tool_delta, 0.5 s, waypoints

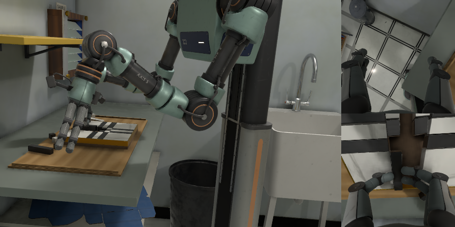R -334 364 1263, 0 100 0, -5 0 -100, 14, tips 0 -17 130, 12 14 131, -12 14 131. L -234 235 691, -28 92 -27, -36 16 92, 126, tips 0 75 145, 12 -74 147, -12 -74 147. Base. Camera 410, 1 22 97, 100 -6 0

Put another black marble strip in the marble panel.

R499498506500501502502t500498500i500501500m500501500 L500500501500500500500 B500500500
